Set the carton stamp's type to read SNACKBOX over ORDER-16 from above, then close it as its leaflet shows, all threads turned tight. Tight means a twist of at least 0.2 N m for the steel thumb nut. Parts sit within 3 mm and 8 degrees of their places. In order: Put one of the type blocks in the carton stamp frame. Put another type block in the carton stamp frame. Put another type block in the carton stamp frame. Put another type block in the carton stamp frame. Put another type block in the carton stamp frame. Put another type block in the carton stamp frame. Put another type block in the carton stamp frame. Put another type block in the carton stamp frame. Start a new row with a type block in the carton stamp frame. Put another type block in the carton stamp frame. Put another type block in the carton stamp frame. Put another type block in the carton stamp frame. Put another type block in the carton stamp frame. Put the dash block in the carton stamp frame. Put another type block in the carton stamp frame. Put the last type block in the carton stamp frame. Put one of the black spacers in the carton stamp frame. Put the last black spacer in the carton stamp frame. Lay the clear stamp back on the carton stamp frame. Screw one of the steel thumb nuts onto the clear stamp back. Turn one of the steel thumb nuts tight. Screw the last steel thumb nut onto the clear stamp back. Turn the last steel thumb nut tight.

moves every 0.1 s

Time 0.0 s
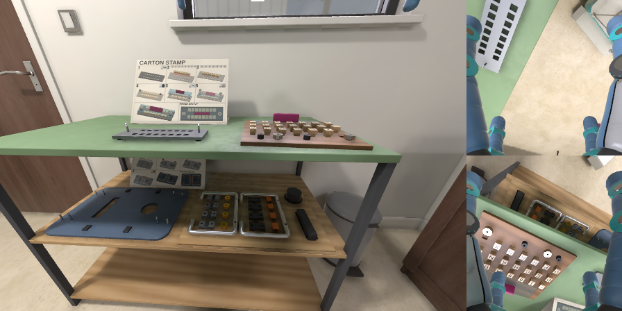C523 R559475310500600500406500535126t500427623i572500623m500572623r428500623e605433256 L467460349500600500594500466126t500573623i573500623m500427623r427500623e411420305 E520523

R500499499 L500499499
R500496499 L500496499
R500491499e502504505 L499491498e497502506
R499484498e503504507 L499484498e495500509
R499480499e502499507 L499479499e497495509
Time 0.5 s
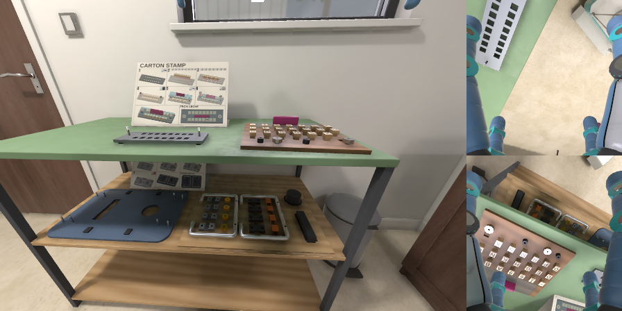C524 R558474310500600500406500535126t500427623i572500623m500572623r428500623e606438258 L466459349500600500594500466126t500573623i573500623m500427623r427500623e410425307 E520523

R500475499e499494506 L500474499e500491507
R500473498e498491505 L500473499e501489506
R500474499e498488504 L500474499e501487505
R499476499e498487503 L499476499e500486504
R500477499e499486502 L500477499e500485503
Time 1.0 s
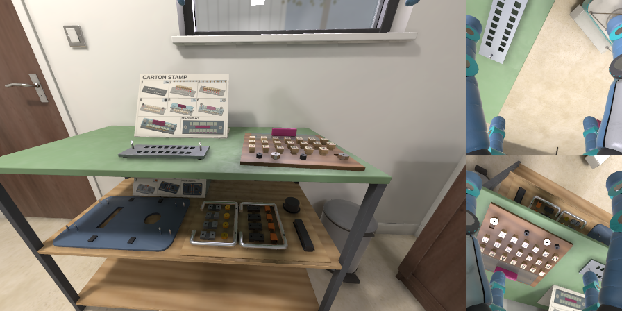C523 R559473310501600501406500535126t500427623i572500623m500572623r428500623e605445261 L466458349500600500594500466126t500573623i573500623m500427623r427500623e410430310 E520523

R500478499e499485502 L500478499e500484503
R500477499e498485502 L500477499e500484503
R500477499e498485502 L500477499e500484503
R499476499e498485502 L500476499e501484503
R500477499e498485502 L500476499e501485503
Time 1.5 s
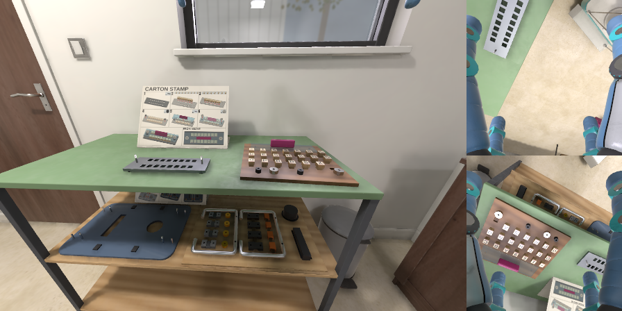C523 R559474310501600501406500535126t500427623i572500623m500572623r428500623e604449262 L467459349500600500594500466126t500573623i573500623m500427623r427500623e411434312 E520523

R500478499e498487503 L499478499e501486503
R500479499e498488503 L500479500e501487504
R500482499e499489503 L500481500e500488505
R499486499e499492503 L500486499e499490505
R500492499e499498503 L499492499e499498504
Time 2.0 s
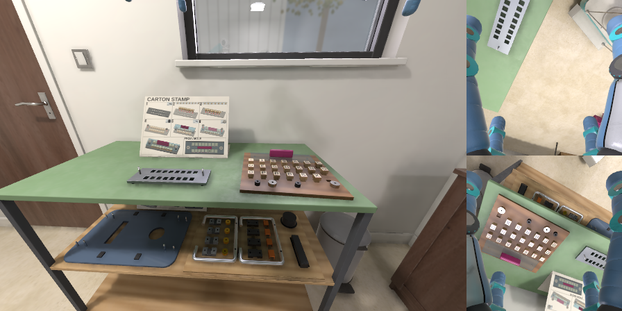C523 R559476310501600501406500535126t500427623i572500623m500572623r428500623e604454263 L467461349500600500594500466126t500573623i573500623m500427623r427500623e411438314 E520523

Le500503503
hold
hold
hold
B500500499
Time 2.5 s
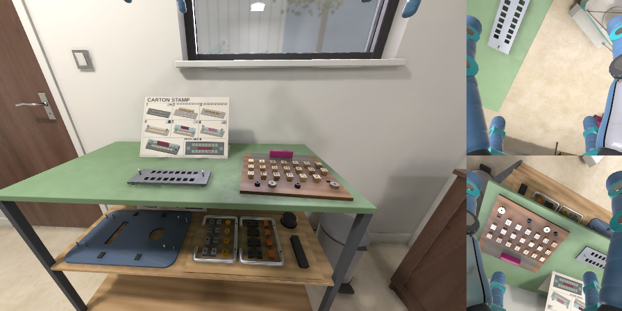C523 R559476310501600501406500535126t500427623i572500623m500572623r428500623e604454264 L467461349500600499594500466126t500573623i573500623m500427623r427500623e412439315 E520523

B500500492
B500500479
L501498498 B500500464
L502498498 B500499452
B500497442
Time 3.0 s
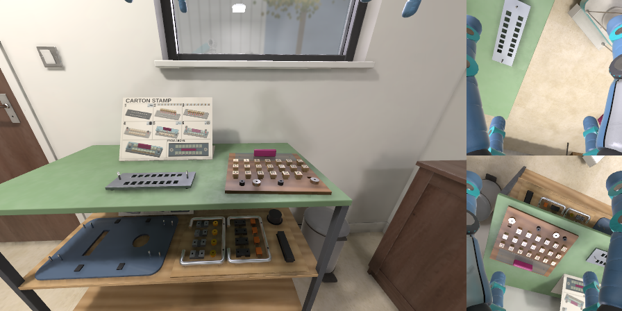C523 R559476310501600501406500535126t500427623i572500623m500572623r428500623e603454266 L467461349500600500594500466126t500573623i573500623m500427623r427500623e410439314 E520523

R501499500 B500495434
L501499500 B500493429
B500491427
B500488428
B500486431
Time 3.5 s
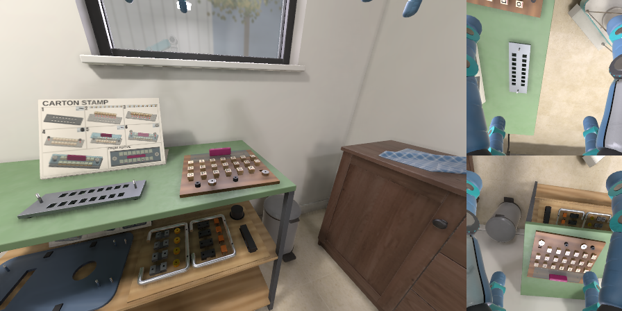C523 R559476310501600501406500535126t500427623i572500623m500572623r428500623e603454266 L467461349500600499594500466126t500573623i573500623m500427623r427500623e410439313 E520523

B501483436
B502481444
R501499500 B502479459
B501477475
R497498499 B501475486
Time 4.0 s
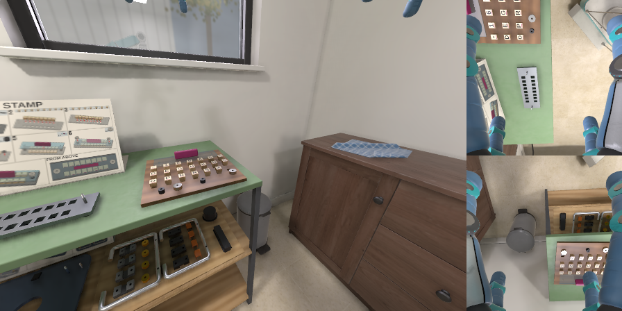C524 R559476310501600501406500535126t500427623i572500623m500572623r428500623e604454264 L467461350500600499594500466126t500573623i573500623m500427623r427500623e411439314 E520523

R498497497500500500500 B504475494
R500498498 L500498497 B513474504
B527474522
R500501505 L499501505 B540475536
B550477546
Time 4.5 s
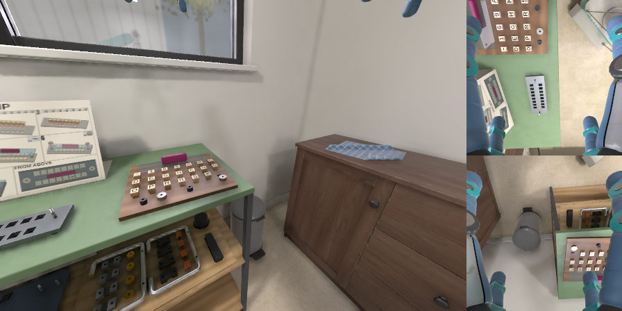C524 R559476310500600501406500535126t500427623i572500623m500572623r428500623e603454260 L467461349500600500594500466126t500573623i573500623m500427623r427500623e411439313 E520523

R499499501 L499499500 B556479552
B557481553
L498498498 B554483551
B547485548
B536486543
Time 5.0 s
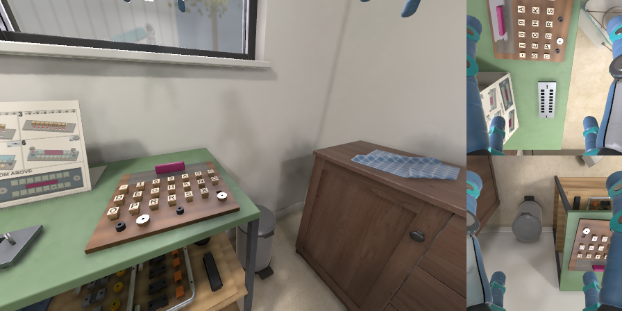C524 R559476310500600500406500535126t500427623i572500623m500572623r428500623e603454261 L466461349500600499594500466126t500573623i573500623m500427623r427500623e411439313 E520523

B523487536
hold
hold
L498498497
L503499500
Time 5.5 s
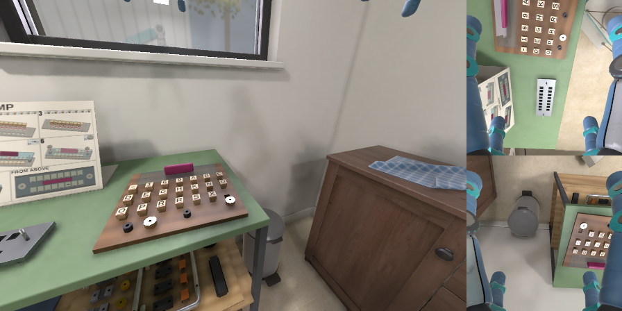C523 R559476310501600501406500535126t500427623i572500623m500572623r428500623e604454264 L467461349500600500594500466126t500573623i573500623m500427623r427500623e411439315 E520523

hold
hold
hold
hold
hold
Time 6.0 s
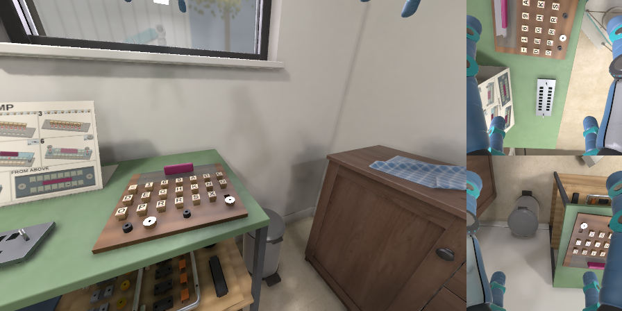C523 R559476310500600501406500535126t500427623i572500623m500572623r428500623e603454264 L467461349500600500594500466126t500573623i573500623m500427623r427500623e412439315 E520523

hold
B500500500 E507501
E529505
E562511
E595517
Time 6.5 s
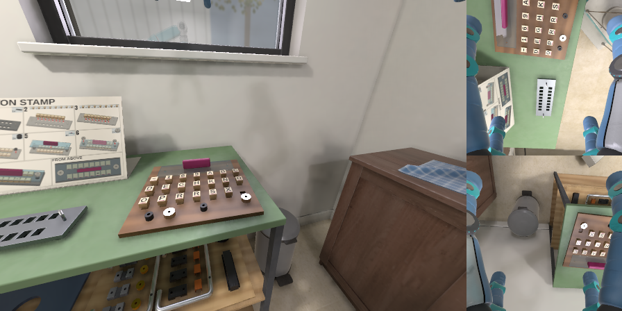C525 R570475301501600500413500549126t500427623i572500623m500572623r428500623e607454248 L485461353500600499588500452126t500573623i573500623m500427623r427500623e425438328 E529525

E615520
E617521
E599517
E565511
hold
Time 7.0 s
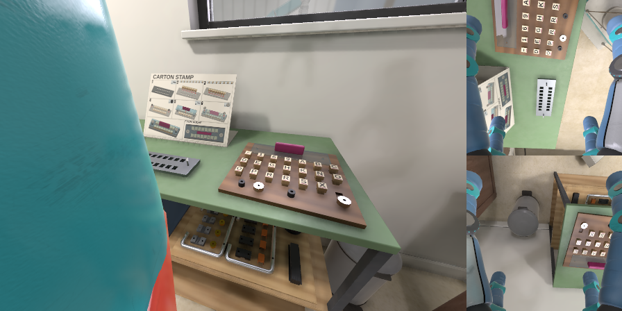C530 R594474260501600500447500585126t500427623i572500623m500572623r428500623e602452195 L544459346500600500554500416126t500573623i573500623m500427623r427500623e480437352 E557530

hold
hold
hold
hold
hold
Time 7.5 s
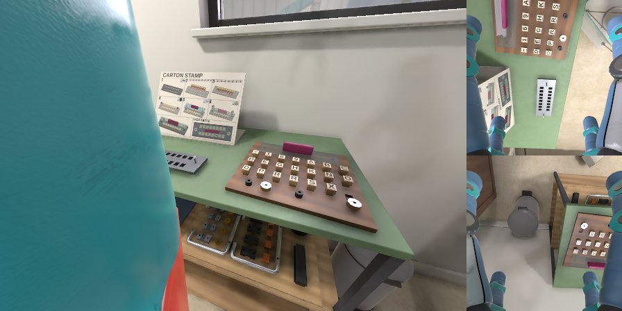C530 R595474255501600500451500587126t500427623i572500623m500572623r428500623e600452191 L550459344500600500550500414126t500573623i573500623m500427623r427500623e485437353 E560530

hold
Li503500499r497500499
Li510500495r490500495
Li515500492r485500492
Li514500492r486500492
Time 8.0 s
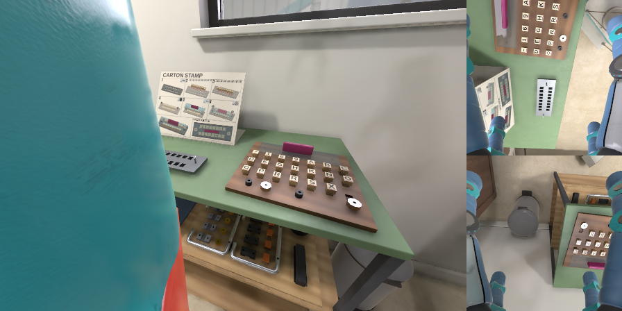C530 R595474255501600500451500587126t500427623i572500623m500572623r428500623e600452191 L550459344500600500550500414126t500573623i583500618m500427623r417500618e485437353 E560530

Li511500493r489500493
Li510500492r490500492
Li508500493r492500493
hold
L499498499500499500500t500497500m500503500
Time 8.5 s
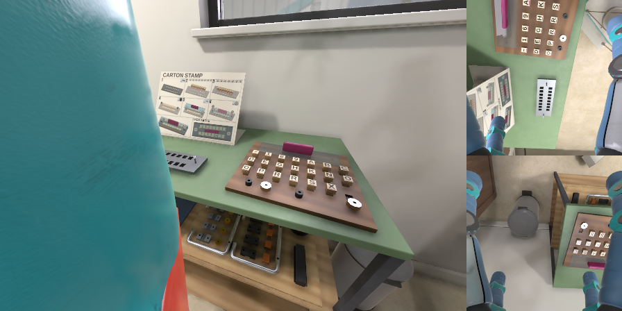C530 R595474255501600500451500587126t500427623i572500623m500572623r428500623e600452191 L550459344500600500551500414126t500573623i595500609m500427623r405500609e485437353 E560530

L499498499500485500500t500489500m500511500e495491497
L499499499500468500500t500488500m500512500e489480492
L498498499500458500500t500489500m500511500e488478491
L498498499500456499500t500493500m500511500
L499498500500455499500t500494500m500511500
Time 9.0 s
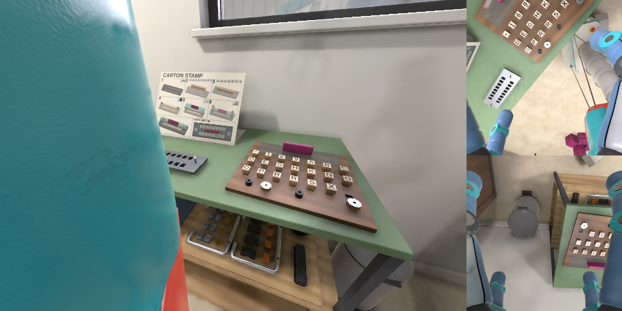C530 R595474255501600500451500587126t500427623i572500623m500572623r428500623e600452191 L549459344500600499592500460101t500558624i596500608m500444624r404500608e482429350 E560530

L499500500500456500500t500495500m500511500
L500506498500467500500t500495500m500511500
L500515497500481500500t500494500m500511500e496501502
L500528495500486500500t500492500m500511500e495505505
L501538494500485500500t500492500m500512500e496509507
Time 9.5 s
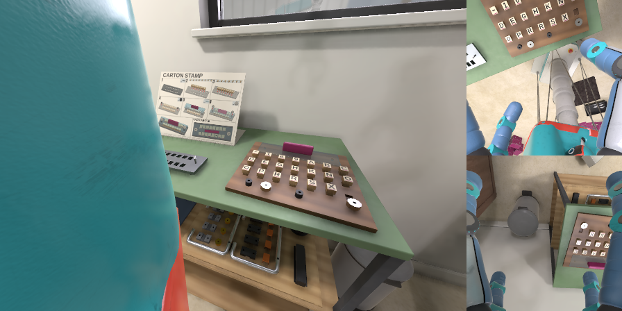C530 R595474255501600500451500587126t500427623i572500623m500572623r428500623e600452191 L550468342500600499600500508075t500548624i596500608m500459624r404500608e480430351 E560530

L501543493500483500500t500492500m500512500
L501543492500482500500t500493500m500513500
L501544492500481500500t500489500m500512500
L501544492500482500500t500488500m500506500
L501545492500482499500t500487499m500505499
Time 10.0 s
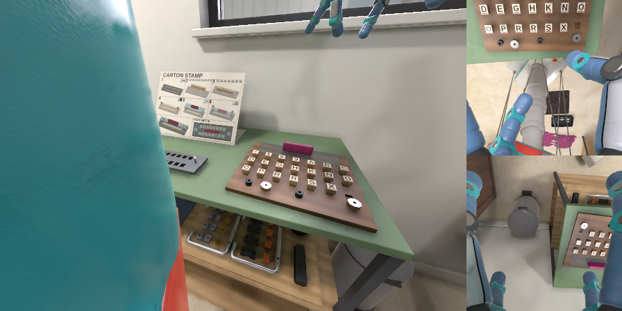C530 R595474255501600500451500587126t500427623i572500623m500572623r428500623e600452191 L551493339500600500592500540046t500533624i596500608m500474624r404500608e480436355 E560530

L501545492500482499500m500504499
L501544492500482500500t500490496i499500501m500518493r501500501
L501545492500481500500t500495500i500500501m500501500r500500501
L502544493500481500500t500491497i499500501m500512495r501500501
L501544494500482500500t500503502i501500500m500492503r499500500
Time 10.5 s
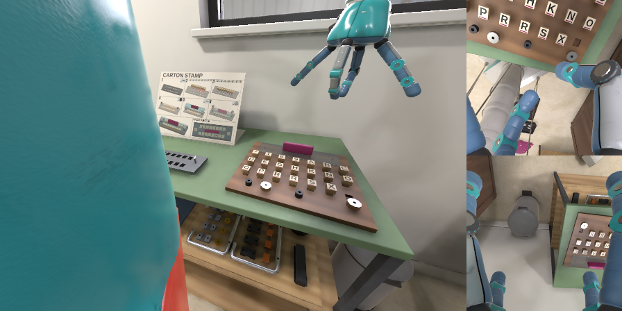C530 R595474255501600500451500587126t500427623i572500623m500572623r428500623e600452191 L552517335500600500573500569023t500521621i596500609m500484620r404500609e485444357 E560530

L501544494500482500500t500501501
L501544494500482499500t500503502
L501543495500482499500
L500543496500482500500
L500536497500485500500
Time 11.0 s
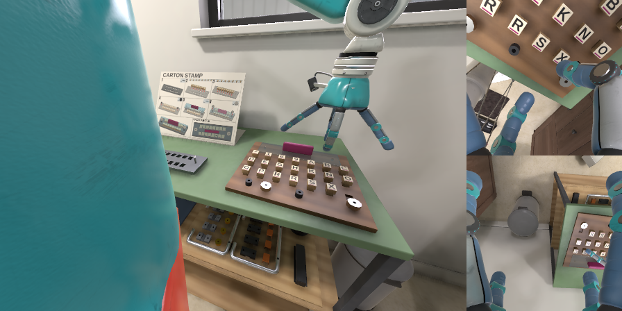C530 R595474255501600500451500587126t500427623i572500623m500572623r428500623e600452191 L552542332499600499546501589034t500524623i597500608m500477623r403500608e492455357 E560530

L499526499500489499500e509510498
L499514500501494499500e504504499
hold
L499499499500500500500
hold
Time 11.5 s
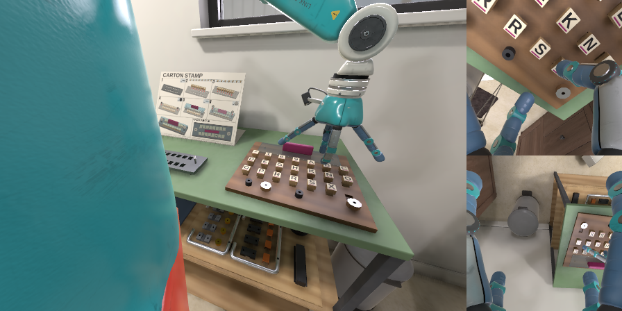C530 R595474255501600500451500587126t500427623i572500623m500572623r428500623e600452191 L552547332500600500539500592034t500524623i597500608m500477623r403500608e494458357 E560530

hold
L498504500
L497512500
L496523500500499500500
L495530501500497500500
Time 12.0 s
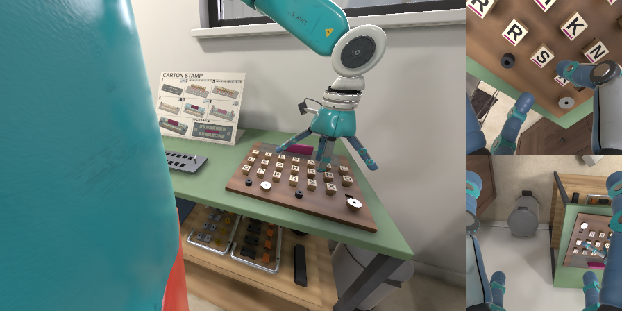C530 R595474255501600500451500587126t500427623i572500623m500572623r428500623e600452191 L551555332500600500538500592034t500524623i597500608m500477623r403500608e495461357 E560530

L496528500
L497521500
L498511500
hold
hold
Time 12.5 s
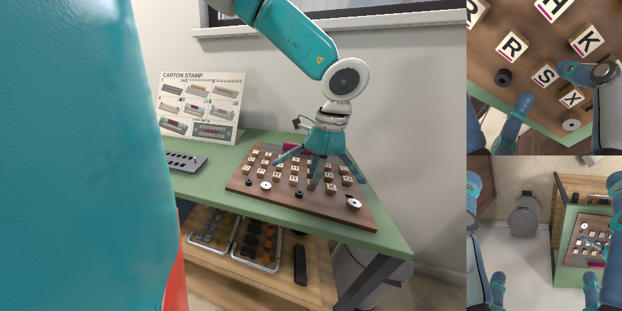C530 R595474255501600500451500587126t500427623i572500623m500572623r428500623e600452191 L550563333500600500537500593034t500524623i597500608m500477623r403500608e497467357 E560530

hold
hold
hold
L499497499
hold
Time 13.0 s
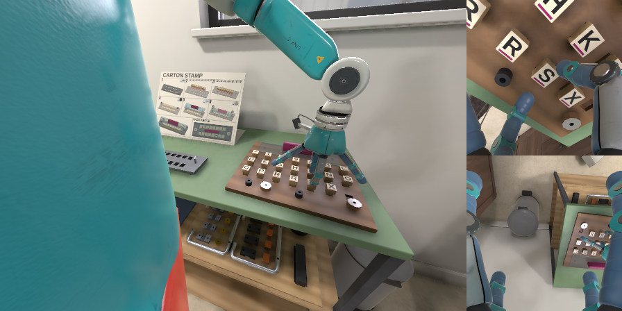C530 R595474255501600500451500587126t500427623i572500623m500572623r428500623e600452191 L550562332500600500537500593034t500524623i597500608m500477623r403500608e497467357 E560530

hold
hold
L499505500
L500511500
L500512500
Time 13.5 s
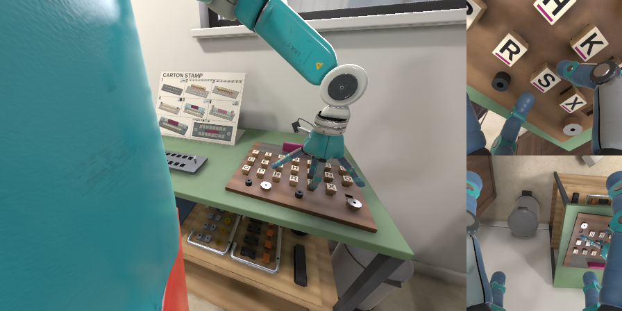C530 R595474255501600500451500587126t500427623i572500623m500572623r428500623e600452191 L551566333500600500537500593034t500524623i597500608m500477623r403500608e497468357 E560530

L499509500
L499505499
hold
hold
hold
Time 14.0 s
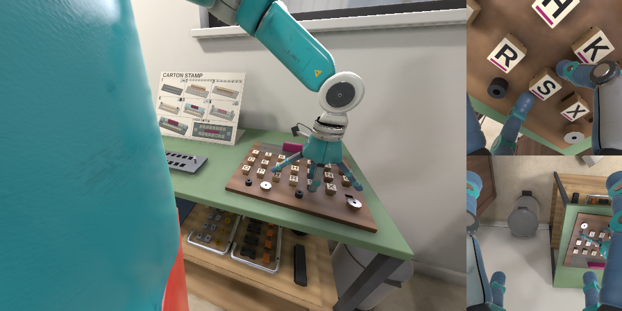C530 R595474255501600500451500587126t500427623i572500623m500572623r428500623e600452191 L550568332500600500537500593034t500524623i597500608m500477623r403500608e498470356 E560530

Lt500493500i501500498m500507500r499500498
hold
hold
hold
Lt500498500
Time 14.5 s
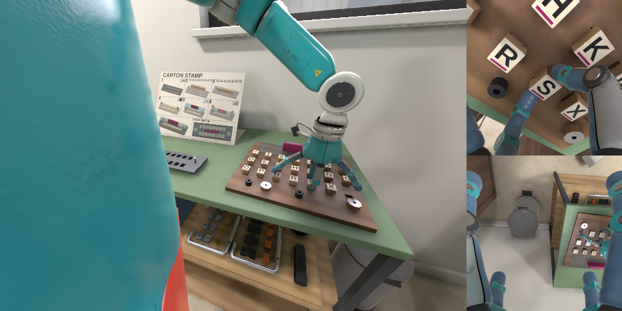C530 R595474255501600500451500587126t500427623i572500623m500572623r428500623e600452191 L550568332500600500537500593022t500518623i595500609m500482624r405500609e498470356 E560530

Lt500497500m500503499
Lt500496500m500504499
Lt500496499m500506498
hold
Lt500497497m500507497
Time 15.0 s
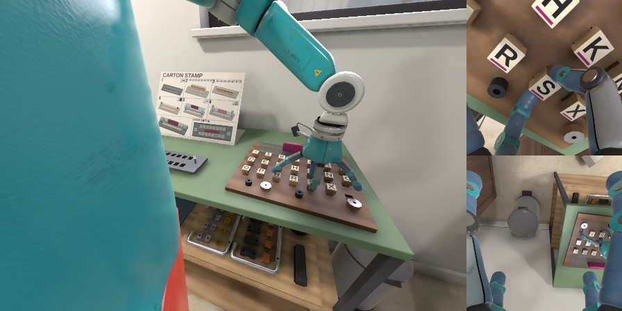C530 R595474255501600500451500587126t500427623i572500623m500572623r428500623e600452191 L551568332500600500537500593021t500516624i595500609m500482624r405500609e498470356 E560530

hold
hold
L499498500t500497499i501500500m500504498r499500500
Lt500491496i500500501m500513493r500500501
L499497500t500485493i497500503m500522488r503500503
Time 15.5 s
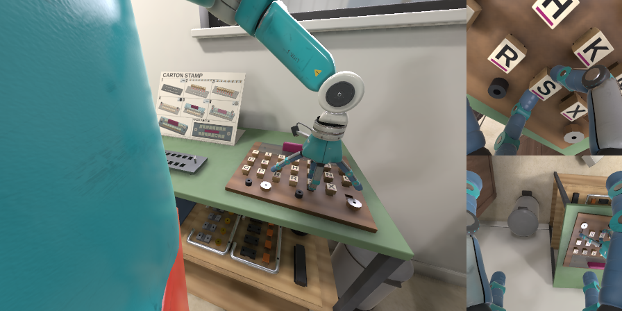C530 R595474255501600500451500587126t500427623i572500623m500572623r428500623e600452191 L550568333500600500537500593019t500517623i596500608m500484623r404500608e498470356 E560530

L499495499t500482491i495500504m500524486r505500504
L499489499t500483491i495500504r505500504
L498482501i495500504r505500504
L490471506i495500504r505500504e486478505
L480466512i495500504r505500504
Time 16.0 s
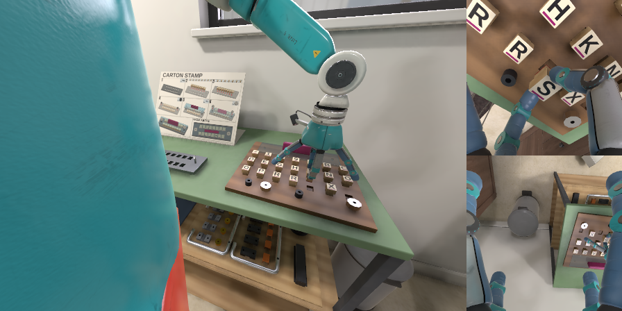C530 R595474255501600500451500587126t500427623i572500623m500572623r428500623e600452191 L548558334500600500537500593018t500516623i589500614m500484623r411500614e495465358 E560530

L467476519i494500504r506500504
L457490526500499500500
L452498530i494500504r506500504
L452499529i494500503r506500503
L452499529i494500503r506500503
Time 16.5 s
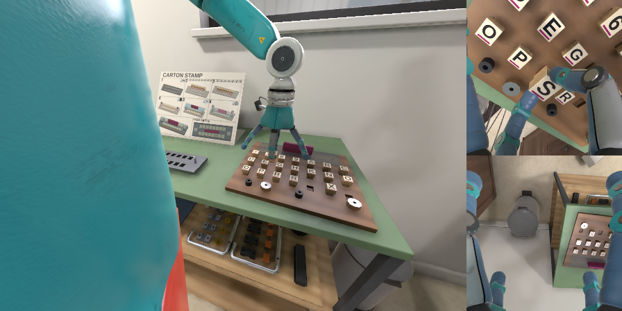C530 R595474255501600500451500587126t500427623i572500623m500572623r428500623e600452191 L525554349501600500536500593018t500516623i581500619m500484623r419500619e471458364 E560530

L453499528500499500500
L451499528i496500502r504500502
L451499526500499501500e453494496
L450499525e456493492
L450499523
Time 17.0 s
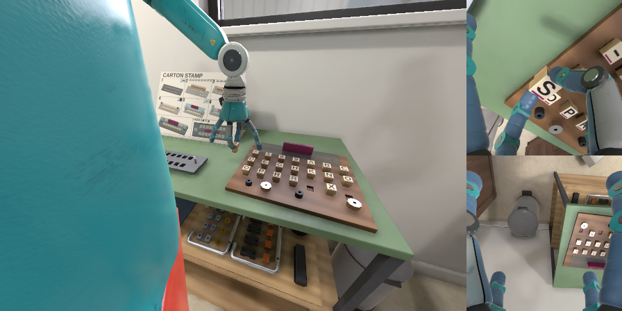C530 R595474255501600500451500587126t500427623i572500623m500572623r428500623e600452191 L499554363500600500535500594018t500516623i576500622m500484623r424500622e445455363 E560530

L449499520500499500500
L447499519
L446499517
L446499516
L446499514500499500500
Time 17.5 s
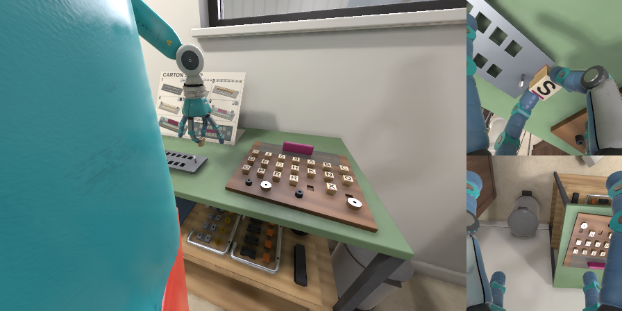C530 R595474255501600500451500587126t500427623i572500623m500572623r428500623e600452191 L471554373500600500534500594018t500516623i576500622m500484623r424500622e421454354 E560530

L446499512
L446499510500499500500
L444500509
L445500509
L446500509500499500500
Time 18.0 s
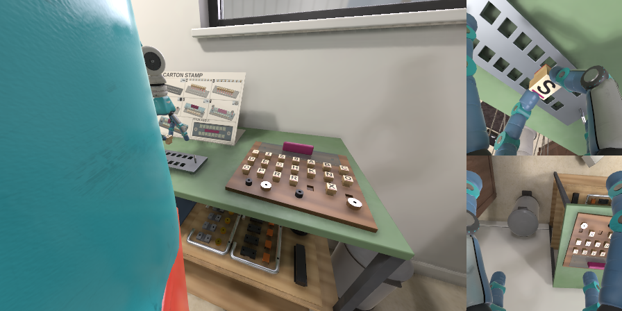C530 R595474255501600500451500587126t500427623i572500623m500572623r428500623e600452191 L442554378501600500533500595018t500516623i576500622m500484623r424500622e406452342 E560530

L448502508e490493487
L454505508e497493494
L469511506e505496504
L486515503e511501512
L496510501e509501510
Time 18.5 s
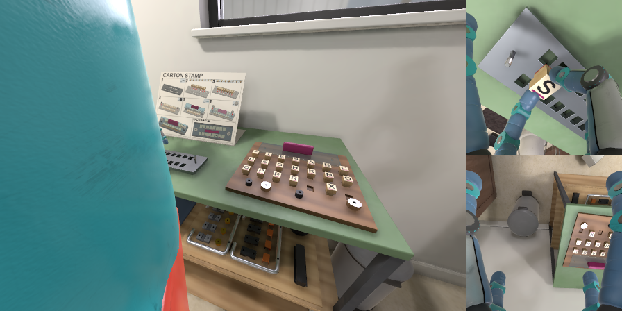C530 R595474255501600500451500587126t500427623i572500623m500572623r428500623e600452191 L425560381500600500532500595018t500516623i576500622m500484623r424500622e405450340 E560530

hold
hold
hold
hold
hold
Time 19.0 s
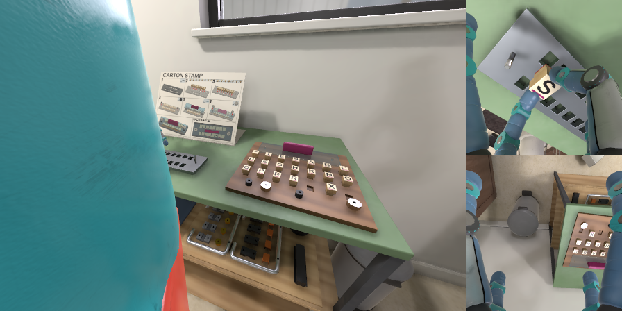C530 R595474255501600500451500587126t500427623i572500623m500572623r428500623e600452191 L425560382500600500532500595018t500516623i576500622m500484623r424500622e406450341 E560530

L500499499
L501500499
hold
hold
hold
L499499500
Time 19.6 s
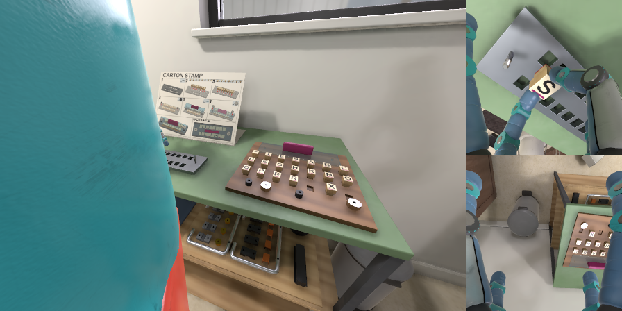C530 R595474255501600500451500587126t500427623i572500623m500572623r428500623e600452191 L425560381500600500532500595018t500516623i576500622m500484623r424500622e406450341 E560530

L499499502500500499500
L500499505
L500500506500500498500
L499502503e505500505
L499503501e507499506
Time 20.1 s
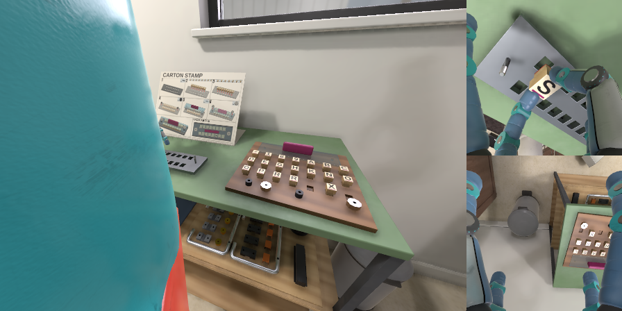C530 R595474255501600500451500587126t500427623i572500623m500572623r428500623e600452191 L425561383503600500532499595018t500516623i576500622m500484623r424500622e407450342 E560530

L499504500e507501507
L500505500e506501506
L499505499e506501506
L500504499
L500504500
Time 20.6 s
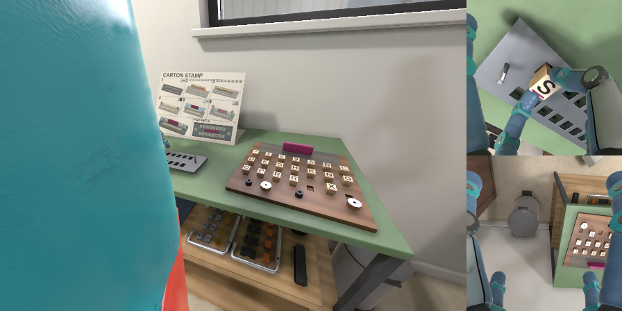C530 R595474255501600500451500587126t500427623i572500623m500572623r428500623e600452191 L425564383502600500532499595018t500516623i576500622m500484623r424500622e410450345 E560530

L500504500
L499505499
L499505499
L499504500e508501507
L500504500
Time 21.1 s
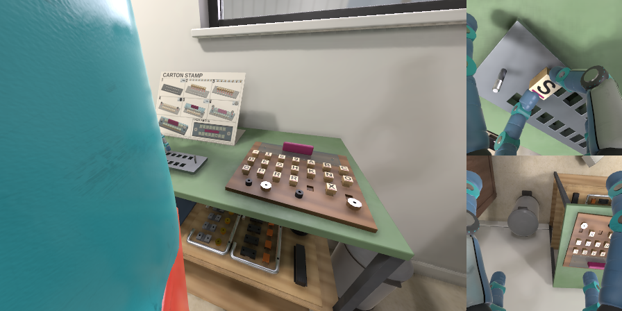C530 R595474255501600500451500587126t500427623i572500623m500572623r428500623e600452191 L425567383503600500532499595018t500516623i576500622m500484623r424500622e413451348 E560530

hold
L500500500
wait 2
L500498500t500486492m500518490
Lt500495497m500507497
Lt500501500m500499500
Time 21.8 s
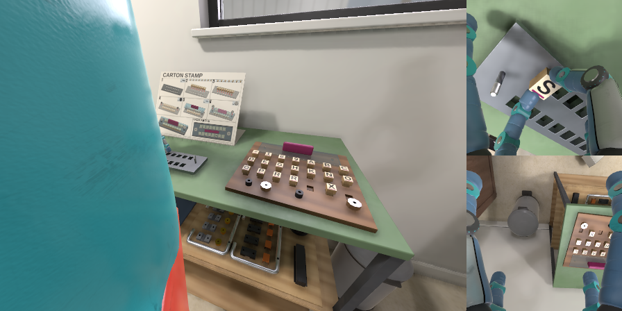C530 R595474255501600500451500587126t500427623i572500623m500572623r428500623e600452191 L425568383502600500532499595019t500516623i576500622m500484623r424500622e414452349 E560530

L499496499t500502500m500498500
L500489499t500503500m500497500
L503481498t500504500m500497500
L517477494t500505500i509500495m500495500r491500495
L533478489i512500493m500496500r488500493
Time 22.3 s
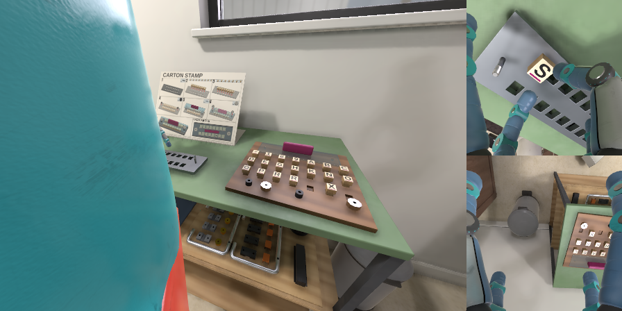C530 R595474255501600500451500587126t500427623i572500623m500572623r428500623e600452191 L428561382503600500532499595028t500521623i577500621m500479623r423500621e411448345 E560530

L545486486i514500491r486500491
L552494484500501501500i511500493r489500493
L555499484i508500494r492500494
L555499484i506500495r493500495
L555498483i503500497
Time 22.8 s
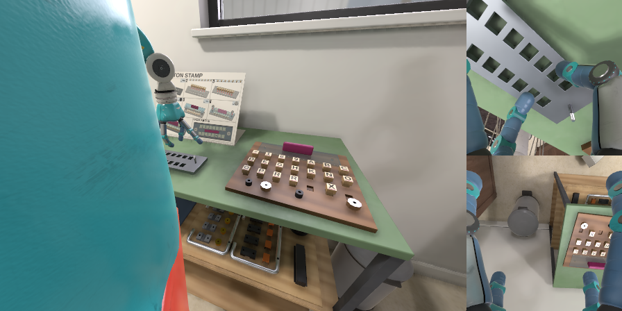C530 R595474255501600500451500587126t500427623i572500623m500572623r428500623e600452191 L455558374501600500533499594033t500523623i593500612m500477623r407500611e415449349 E560530

L555498483500501500500
L555499483i506500495r497500497
L555499483r498500498
L554499483i503500497
L554498483500501500500i502500498r497500498e536517519
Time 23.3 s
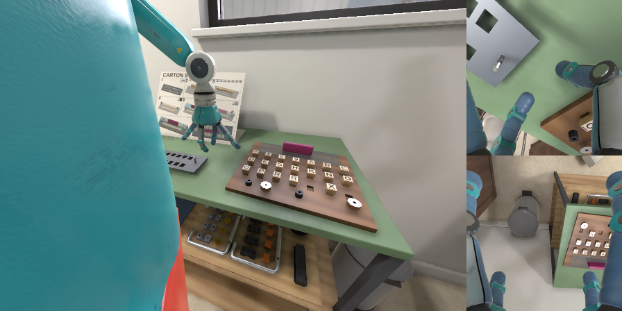C530 R595474255501600500451500587126t500427623i572500623m500572623r428500623e600452191 L485558365501600500534500594033t500523623i596500609m500477623r406500610e428459359 E560530

L555498483
L555498484i503500497r498500498
L554499483i503500497
L554499483500501500500
L554498483i502500498
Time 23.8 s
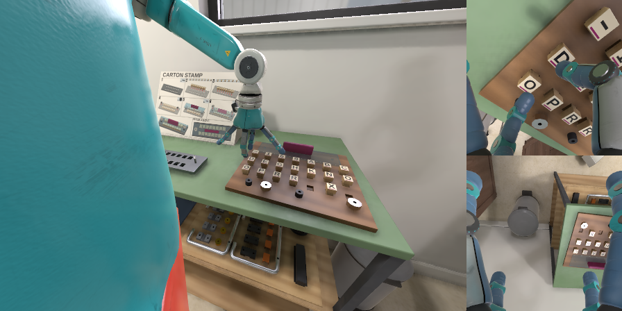C530 R595474255501600500451500587126t500427623i572500623m500572623r428500623e600452191 L514558356501600500535500594033t500523623i594500610m500477623r404500608e452468366 E560530

L554498483
L555498483e553512497
L554498483500501500500e553510493
L554498483e552509489
L554499482e552512485
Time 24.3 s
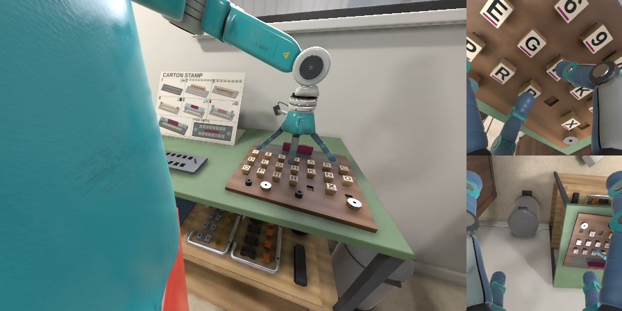C530 R595474255501600500451500587126t500427623i572500623m500572623r428500623e600452191 L544558347500600499537500593033t500523623i594500611m500477623r404500608e480475364 E560530

L552500484
L548503485500501500500
L534507489
L518512493
L506509497
